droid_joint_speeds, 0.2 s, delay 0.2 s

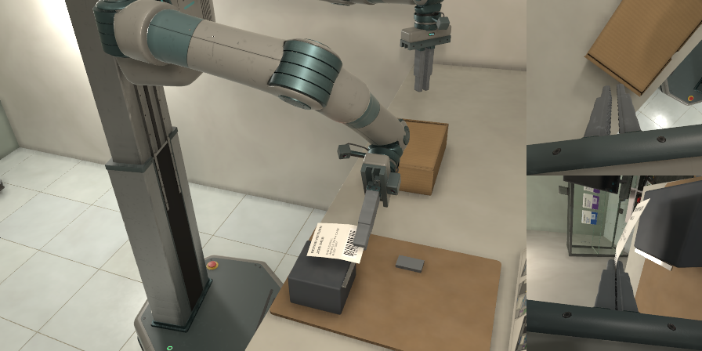R joints 88 22 -132 88 -106 112 78, 577 -398 154, -11 -91 -40, 5 39 -92, 0. L joints 66 39 -65 90 75 -97 -7, 661 249 184, -1 -8 -100, -80 -60 5, 10. Torso joints 862. Base. Camera 678 -1174 843, -29 78 -55, 96 28 -10

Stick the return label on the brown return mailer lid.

[0.29, 0.00, 0.03, 1.06, -0.42, -0.29, -0.23, 1.00, 0.00, 0.01, 0.00, 0.01, 0.00, 0.00, 0.00, 0.92, 0.000, 0.000, 0.000, 0.00]
